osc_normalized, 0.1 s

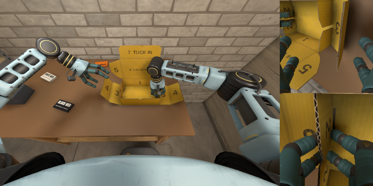R 474 -121 901, 1 -22 -98, -3 97 -22, 0, tips 19 -3 130, 19 12 132, -19 6 129, -19 -8 131. L 475 216 1028, 0 -63 -78, -1 78 -63, 99, tips 19 55 131, 19 -60 131, -19 -54 132, -19 54 132. Base. Head 0 55. Camera 125 1 1401, 57 0 -82, 0 -100 0

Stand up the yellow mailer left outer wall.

[0.000, 0.000, 0.000, 0.000, 0.000, 0.000, 1.00, 0.000, 0.000, 0.000, 0.000, 0.000, 0.000, 0.000, 0.000, 0.000, 0.000, 0.000, 0.000, 0.004, 0.003, -0.113, -0.141, -0.006, 0.010, -0.72, 0.000, 0.000, 0.000, 0.000, 0.000, 0.000, 0.000, 0.007, -0.003, 0.000, 0.000, 0.000, 0.000, 0.000, 0.000, 0.000, 0.000]
